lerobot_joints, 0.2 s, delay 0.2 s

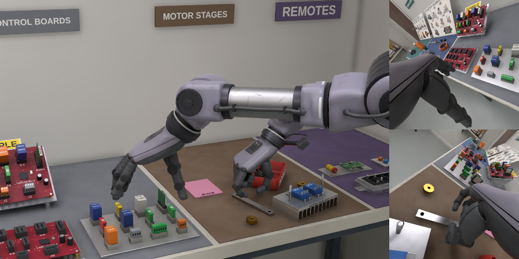R joints 7 17 63 51 -47 -59, 456 -352 889, 1 0 -100, 84 55 1, 14, tips 16 26 108, 23 67 110, 5 43 74, -11 40 66, -27 37 60. L joints 30 -17 54 157 49 -167, 622 -17 1036, 0 0 -100, -100 0 0, 96, tips 15 12 123, 26 -105 124, 5 -106 125, -16 -106 122, -40 -102 103. Torso joints 739. Base. Camera 385 926 1483, 16 -94 -32, -99 -17 2
{"right_j1.pos": 7.4, "right_j2.pos": 17.0, "right_j3.pos": 63.2, "right_j4.pos": 51.0, "right_j5.pos": -47.1, "right_j6.pos": -59.0, "right_grip.pos": 15, "right_thumb_x.pos": 15.7, "right_thumb_y.pos": 25.8, "right_thumb_z.pos": 108.2, "right_index_x.pos": 22.7, "right_index_y.pos": 66.9, "right_index_z.pos": 109.6, "right_middle_x.pos": 5.0, "right_middle_y.pos": 43.4, "right_middle_z.pos": 74.5, "right_ring_x.pos": -11.3, "right_ring_y.pos": 40.3, "right_ring_z.pos": 65.8, "right_little_x.pos": -27.0, "right_little_y.pos": 37.4, "right_little_z.pos": 59.6, "left_j1.pos": 29.9, "left_j2.pos": -17.4, "left_j3.pos": 54.5, "left_j4.pos": 156.9, "left_j5.pos": 49.4, "left_j6.pos": -166.7, "left_grip.pos": 100, "left_thumb_x.pos": 15.0, "left_thumb_y.pos": 12.0, "left_thumb_z.pos": 123.1, "left_index_x.pos": 25.9, "left_index_y.pos": -105.4, "left_index_z.pos": 124.4, "left_middle_x.pos": 5.0, "left_middle_y.pos": -106.2, "left_middle_z.pos": 125.3, "left_ring_x.pos": -16.1, "left_ring_y.pos": -106.3, "left_ring_z.pos": 121.7, "left_little_x.pos": -39.7, "left_little_y.pos": -102.0, "left_little_z.pos": 103.2, "t1.pos": 739.0, "forward.pos": 0.0, "left.pos": 0.0, "turn_left.pos": 0.0}

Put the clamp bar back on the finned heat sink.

{"right_j1.pos": 9.9, "right_j2.pos": 16.3, "right_j3.pos": 56.8, "right_j4.pos": 52.9, "right_j5.pos": -45.0, "right_j6.pos": -63.4, "right_grip.pos": 11, "right_thumb_x.pos": 15.7, "right_thumb_y.pos": 29.2, "right_thumb_z.pos": 108.2, "right_index_x.pos": 22.7, "right_index_y.pos": 63.4, "right_index_z.pos": 109.6, "right_middle_x.pos": 5.0, "right_middle_y.pos": 43.5, "right_middle_z.pos": 74.6, "right_ring_x.pos": -11.4, "right_ring_y.pos": 40.5, "right_ring_z.pos": 66.6, "right_little_x.pos": -27.1, "right_little_y.pos": 37.7, "right_little_z.pos": 60.0, "left_j1.pos": 29.9, "left_j2.pos": -17.4, "left_j3.pos": 54.4, "left_j4.pos": 156.9, "left_j5.pos": 49.4, "left_j6.pos": -166.7, "left_grip.pos": 100, "left_thumb_x.pos": 15.0, "left_thumb_y.pos": 12.0, "left_thumb_z.pos": 123.1, "left_index_x.pos": 25.9, "left_index_y.pos": -105.4, "left_index_z.pos": 124.4, "left_middle_x.pos": 5.0, "left_middle_y.pos": -106.2, "left_middle_z.pos": 125.3, "left_ring_x.pos": -16.1, "left_ring_y.pos": -106.3, "left_ring_z.pos": 121.7, "left_little_x.pos": -39.7, "left_little_y.pos": -102.0, "left_little_z.pos": 103.2, "t1.pos": 739.0, "forward.pos": 0.2, "left.pos": 0.1, "turn_left.pos": 0.0}
